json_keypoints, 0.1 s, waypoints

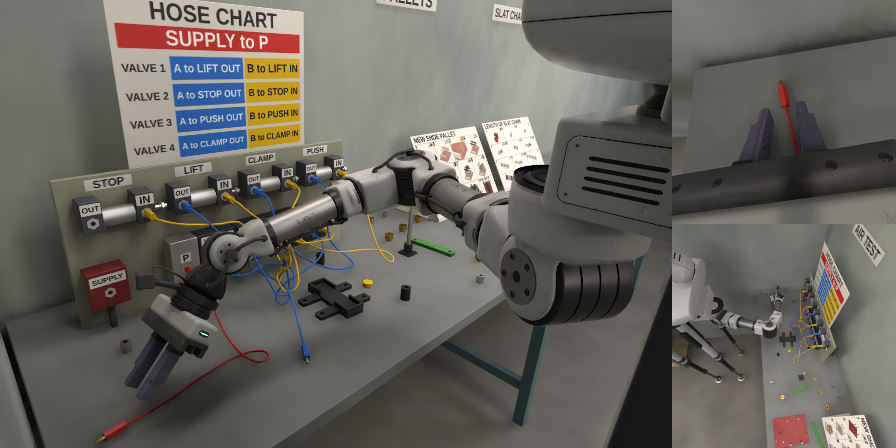R 645 342 58, -8 70 -70, 99 11 -1, 27. Base. Camera 100 467 504, 69 -63 -36, -67 -74 2
{"arm": {"points": [654.4, 257.3, 142.9, 621.4, 339.3, 58.5, 668.0, 344.4, 58.2]}, "base": [0.0, 0.0, 0.000]}

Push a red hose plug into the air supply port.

{"arm": {"points": [655.3, 257.1, 142.2, 621.8, 338.9, 57.7, 668.3, 344.2, 57.3]}, "base": [-0.2, -0.4, 0.000]}
